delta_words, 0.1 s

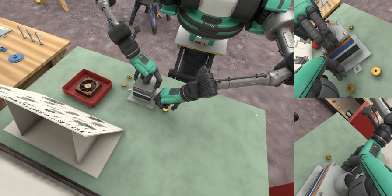R 31 498 460, 1 100 -5, 92 -3 -40, 79, tips 14 -3 125, 23 91 125, 7 92 125, -10 43 56, -22 42 51. L 122 558 381, -1 100 -1, 92 0 -38, 42, tips 15 -18 125, 23 -75 125, 6 -75 126, -10 -40 66, -21 -39 59. Camera 1421, 5 80 60, 100 -7 0

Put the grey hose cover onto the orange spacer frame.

R left 1 down 5 tipaway 0 close 15t500518502i499489500m500493500r500500500l501500500 L right 0 close 1t500500500i500500500m500500500r500500500l500500500
